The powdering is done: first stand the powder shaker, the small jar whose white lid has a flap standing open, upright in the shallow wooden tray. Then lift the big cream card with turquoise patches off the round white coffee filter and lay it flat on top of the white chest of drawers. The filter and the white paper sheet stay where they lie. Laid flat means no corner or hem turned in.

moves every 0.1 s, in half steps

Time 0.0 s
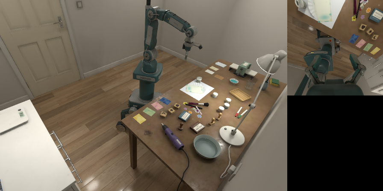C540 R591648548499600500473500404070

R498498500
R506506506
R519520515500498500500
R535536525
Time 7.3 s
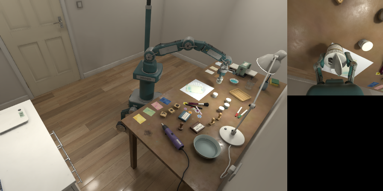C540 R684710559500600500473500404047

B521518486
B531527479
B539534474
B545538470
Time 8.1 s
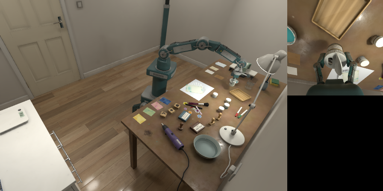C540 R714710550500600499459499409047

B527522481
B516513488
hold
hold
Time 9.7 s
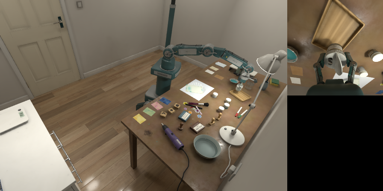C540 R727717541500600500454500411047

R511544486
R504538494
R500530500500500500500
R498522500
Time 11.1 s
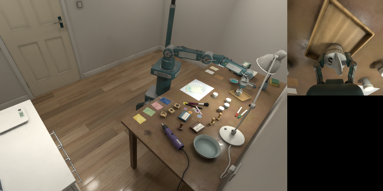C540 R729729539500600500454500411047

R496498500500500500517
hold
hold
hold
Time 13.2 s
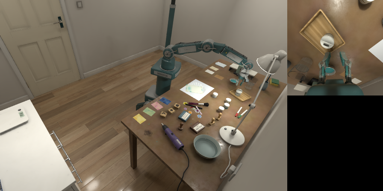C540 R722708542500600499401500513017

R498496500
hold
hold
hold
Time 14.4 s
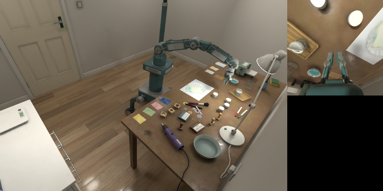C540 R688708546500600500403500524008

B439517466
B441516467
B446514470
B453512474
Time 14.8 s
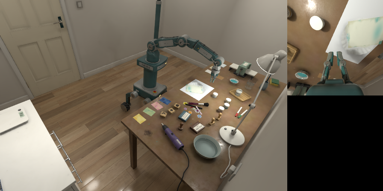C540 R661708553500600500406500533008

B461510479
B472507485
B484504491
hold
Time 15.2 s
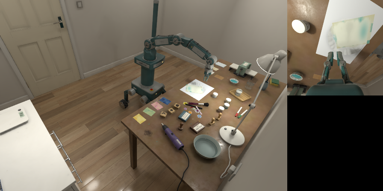C540 R650708556500600499407500537008

hold
R498518496500502500500 B500500500
R498542494502504502500
R498566490504508504500
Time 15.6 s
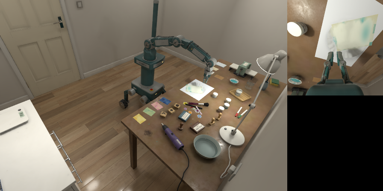C540 R650715555499600500408499539008

R498574488502508504500
R498574492500506502500
R498560496
R498544498500502500500
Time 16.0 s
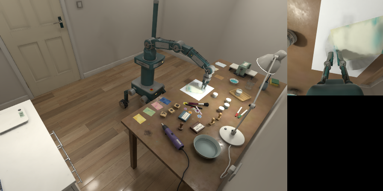C540 R650730553497600501410497542008

R498534500
R498526502
R498518502500500498506
R494510504
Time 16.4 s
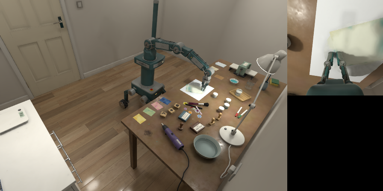C540 R650735553498600501410498543008

R486510505500500498518
R482510509
R480512509500500500530
R482514509
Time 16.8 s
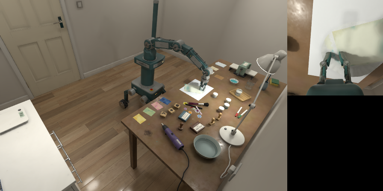C540 R647735555499600500410499543032

R484514509500500500527
R484514509
R482514509500500500516
R482516509
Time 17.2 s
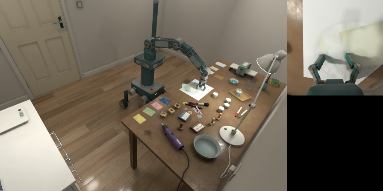C540 R644737556500600500410500543062

R484514507502500500509
R488512506
R494506504
hold
hold
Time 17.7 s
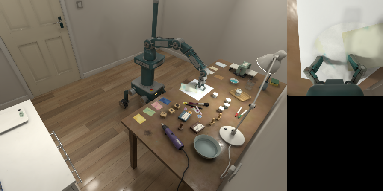C540 R643738556500600500410500543069

R496482504
R494462504
R492454504500500504500
R486462505502500506460
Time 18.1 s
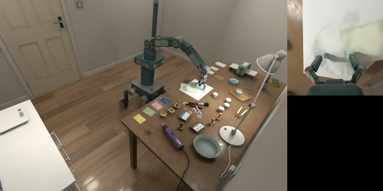C540 R642732557499600501410499543069

R482476509502500502460
R476488509502500500460
R480500507500500500460
R488506506
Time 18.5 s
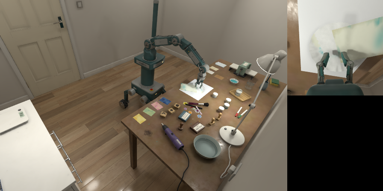C540 R638730558498600501410497543025

R492504504
hold
hold
R500496502500500500487
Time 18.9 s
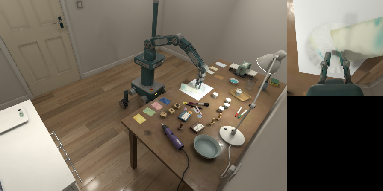C540 R638731559498600501410497543022

hold
hold
hold
R498500500
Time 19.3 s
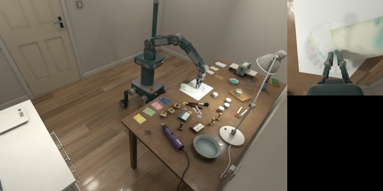C540 R638731559498600501410497543009

R498510500
R498520500
R498522500
R496516502500500500504
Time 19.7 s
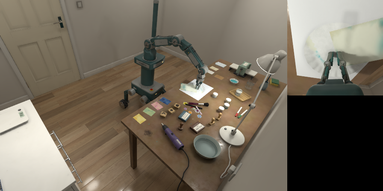C540 R638735559498600501410497543008

R492510504
R488510506500500498513
R486510507
R486510507500500500514
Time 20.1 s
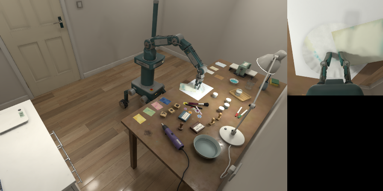C540 R637735559499600501410499543022

R484510507500500500500
R484510507500500500512
R484512507
R486512507500500500512
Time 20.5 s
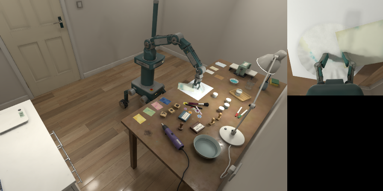C540 R634736560500600500410500543042

R484512507
R486512507502500500506
hold
hold
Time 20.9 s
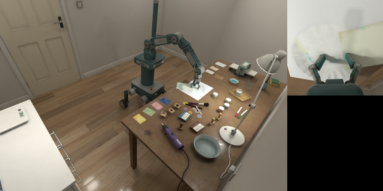C540 R633737561501600500409501542058

R494506504
hold
hold
R494488504
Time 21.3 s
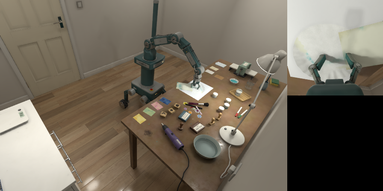C540 R633737561501600500409501543058

R492470506
R482456511
R465454521500502498503
R445466536494512492500
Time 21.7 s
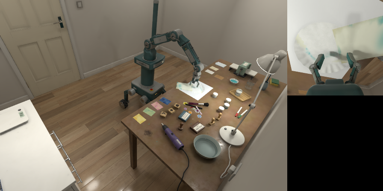C540 R628730564501600500410500543059

R426482549486522487505
R412494559483530483500
R406498563481532479504
R402502566481534477500
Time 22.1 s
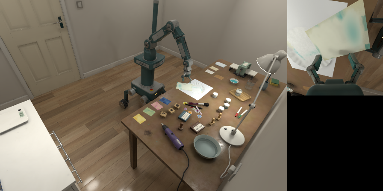C540 R611728576512598487421518559068

R404504567483532475500
R418508555483528477500
R437514540483522479500
R465522521475512475500
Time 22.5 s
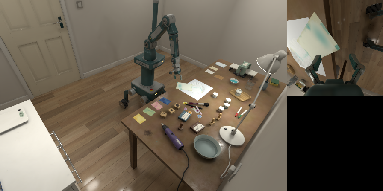C540 R593730587524592470440538570068

R484528507465504469500
R496532500459502466500
R500532496457500466489
R502520494455500466500
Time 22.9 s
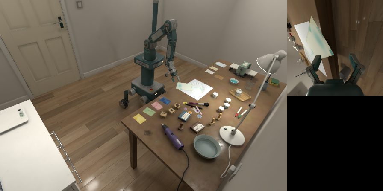C540 R592737588544572446455569556068

R502504496453500464476
R504494496453500462500
R502492496455500464500
R502494496467500475500
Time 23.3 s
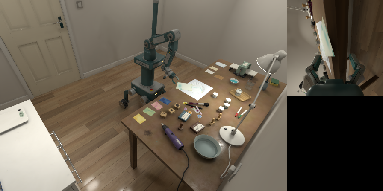C540 R592737587558538428477593530068

R500496498482500487500
hold
hold
hold
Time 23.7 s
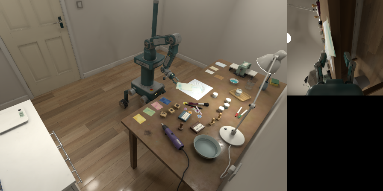C540 R593737587560529426482596522044

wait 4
R500498500
hold
hold
R504494492496500496500
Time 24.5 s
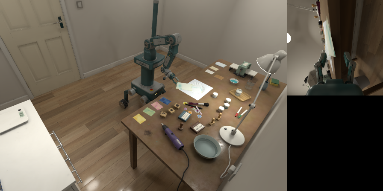C540 R593737587560529426482596522044

R511492484492500494492
R511492484494500496500
R508492488
R504494494
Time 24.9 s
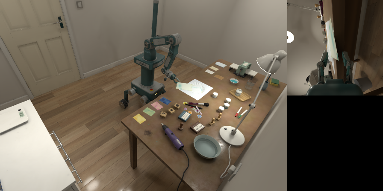C540 R595736584561524425485597519036

R500496498
hold
R498496500500500500464
hold
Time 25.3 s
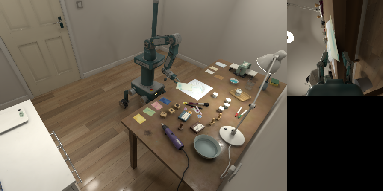C540 R595736583561524425485597519033

hold
hold
hold
hold
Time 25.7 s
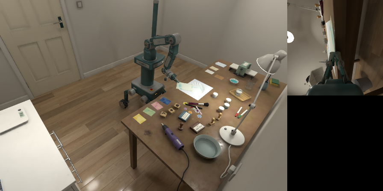C540 R595736583561524425485597519001

hold
hold
R498476502490500492500
R500452500483500485500
R500436498477500481500
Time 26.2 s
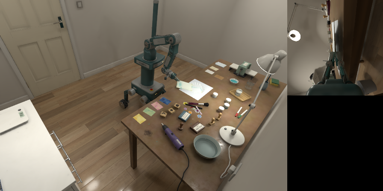C540 R596729583562514423491599511001

R502426496473500479500
R508418488479500483500
R517410479486500489500
R521404473490500494500
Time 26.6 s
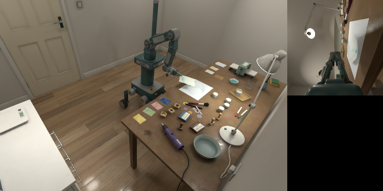C540 R598712580563497422502600498001

R523400469492500494500
R523402469494500494500
R521410471494500494500
R517430479494500496500
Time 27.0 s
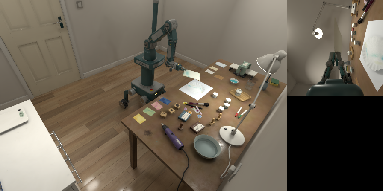C540 R604692573563491423506600493001

R511452484
R504474492498500498500
hold
hold
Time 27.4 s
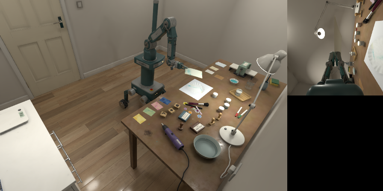C540 R605688571563489423507599492001

hold
hold
B500499499
B501494496
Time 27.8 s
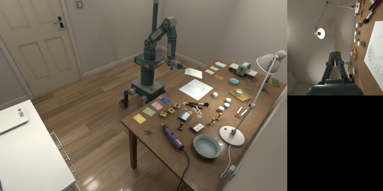C540 R605688571562489423507599492001

B502488491
B504480486
B505474481
B506468476
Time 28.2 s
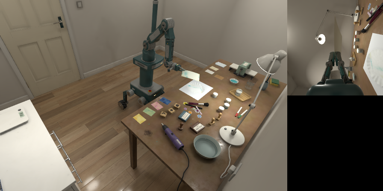C540 R595688559558489420506599491001

B506463472
B507458468
B508452464
B509447461
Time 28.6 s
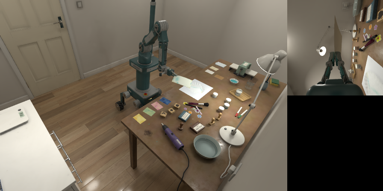C540 R572688536550489414505599491001

B509443457
B509439454
B510436452
B510434450
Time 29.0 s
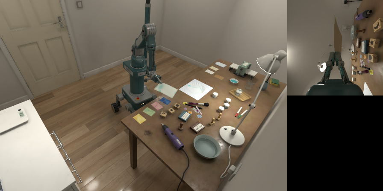C540 R536688507538489408504599490001

B510432448
B510429447
B511428446
B511428446
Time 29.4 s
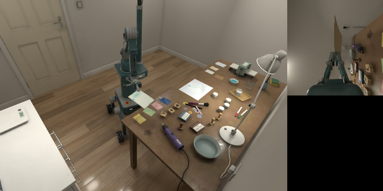C540 R491688480522489403502599490001

B511428446
B510429446
B510430447
B510432449
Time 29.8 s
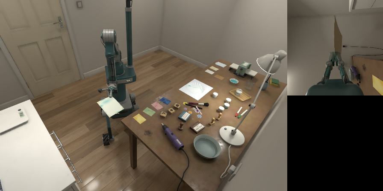C540 R442688462506489401501599489001

B510434451
B510438453
B510442456
B509446459
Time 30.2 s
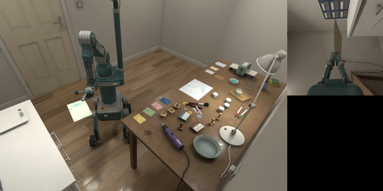C540 R398688452492489401499599489001

B508450462
B507455466
B506461470
B506466474
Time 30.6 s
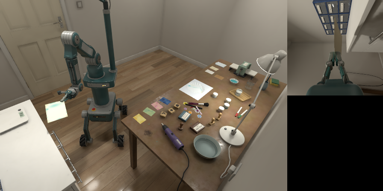C540 R365688449482489402498599489001

B505472479
B504478484
R504496502 B503485488
B502491493
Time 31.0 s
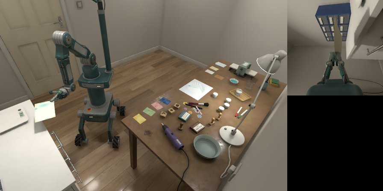C540 R351688448478489403498599489001

hold
hold
hold
hold
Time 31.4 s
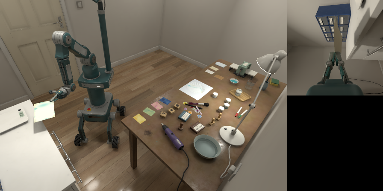C540 R351688448478489403498599489001

hold
R499498480502500500500
R496498456
R493500430504498498500
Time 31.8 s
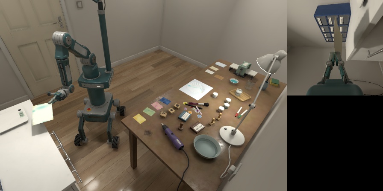C540 R350688442478490403498600491001

R491502412508498498500
R492500400510498498500
R492500396510496496500
R490500394510496496500
